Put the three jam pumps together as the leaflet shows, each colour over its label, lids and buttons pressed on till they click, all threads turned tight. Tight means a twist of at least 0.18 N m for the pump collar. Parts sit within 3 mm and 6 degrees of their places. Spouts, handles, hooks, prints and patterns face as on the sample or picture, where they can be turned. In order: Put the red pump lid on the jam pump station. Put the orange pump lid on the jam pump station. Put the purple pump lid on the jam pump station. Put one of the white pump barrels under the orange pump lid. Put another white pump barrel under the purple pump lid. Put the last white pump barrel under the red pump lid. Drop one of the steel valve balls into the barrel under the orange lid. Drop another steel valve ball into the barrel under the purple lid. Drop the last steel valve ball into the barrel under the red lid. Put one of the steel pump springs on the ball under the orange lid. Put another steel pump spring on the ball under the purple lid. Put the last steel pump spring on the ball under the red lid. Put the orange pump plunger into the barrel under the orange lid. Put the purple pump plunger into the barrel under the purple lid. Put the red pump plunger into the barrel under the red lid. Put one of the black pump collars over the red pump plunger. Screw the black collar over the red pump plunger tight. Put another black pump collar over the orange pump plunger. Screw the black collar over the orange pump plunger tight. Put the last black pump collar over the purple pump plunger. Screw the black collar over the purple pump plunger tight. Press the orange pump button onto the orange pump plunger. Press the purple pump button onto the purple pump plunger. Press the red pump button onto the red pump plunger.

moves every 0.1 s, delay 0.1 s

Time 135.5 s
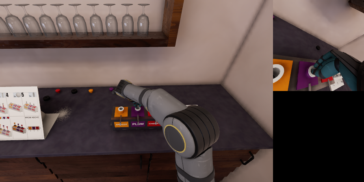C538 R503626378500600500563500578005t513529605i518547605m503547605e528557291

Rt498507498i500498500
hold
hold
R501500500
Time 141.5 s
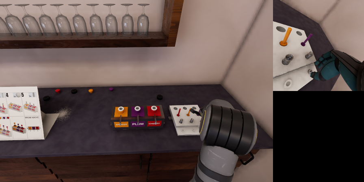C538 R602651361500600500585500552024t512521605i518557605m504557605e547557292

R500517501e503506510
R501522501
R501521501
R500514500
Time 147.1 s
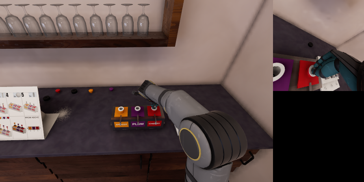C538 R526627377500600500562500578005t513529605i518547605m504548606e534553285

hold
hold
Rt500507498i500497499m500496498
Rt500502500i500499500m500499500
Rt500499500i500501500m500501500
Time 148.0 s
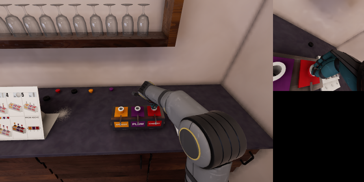C538 R526627377500600500562500578010t513527605i518549605m503550606e534553285

Rt500494499i500506500m500509500
Rt500497499m500508499
hold
Rm500501500
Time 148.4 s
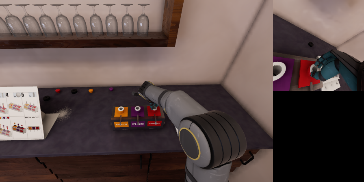C538 R526628377500600500562500578022t513522604i518555605m503558605e534553285

Rm500498500
hold
Rm500498500
hold
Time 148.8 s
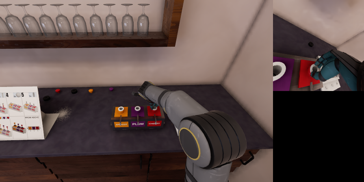C538 R526628377500600500562500578021t513522604i518555605m503556605e534553285

hold
R501498501i500501500m500501500
R503490500t500496500i500505500m500504500
R508480500500499500500
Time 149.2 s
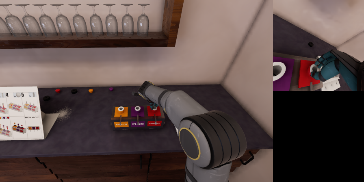C538 R526627377500600500562500578022t513522604i518556605m503557605e534553285

R524476498500497500500
R542477496500496500500
R559485494500495500500
R569493493500494500500
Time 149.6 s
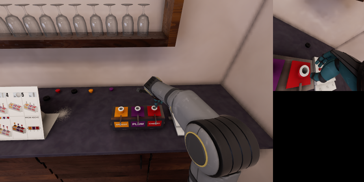C538 R536620376500600500560500580029t513519604i518560605m503560605e536551279

R572506493500494500500
R569518493500493500500
R560535494500494500500
R549548495500494499500
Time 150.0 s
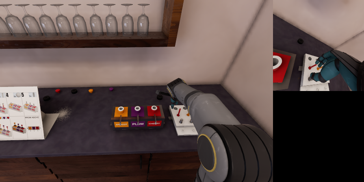C538 R557624374499600500554500584029t513519604i518560605m503560605e540551277

R537554496500495499500
R526552497500495500500
R518542498500496500500
R511531498
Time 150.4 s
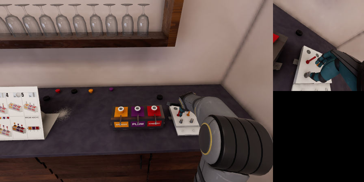C538 R567640373500600500549500587029t513519604i518560605m503560605e542553283

R507518499
hold
R501503500
hold
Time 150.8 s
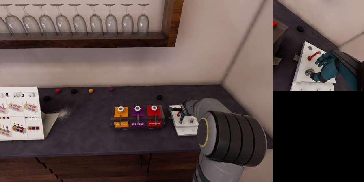C538 R569645372500600500548500588029t513519604i518560605m503560605e543553285

hold
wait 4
R501508501
R501516501
R501521501
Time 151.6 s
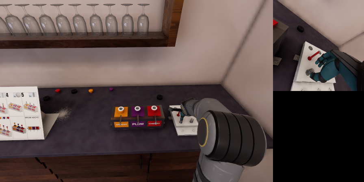C538 R569646372500600500548500588029t513519604i518560605m503560605e543554287

R500519500
R500513500
hold
hold
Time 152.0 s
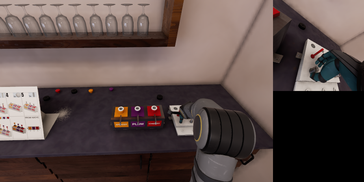C538 R569651372500600500548500588029t513519604i518560605m503560605e542555290

Rt500503500i500497500m500497500
Rt500505500i500494500m500495500
hold
Rt500504500i500494500m500495500
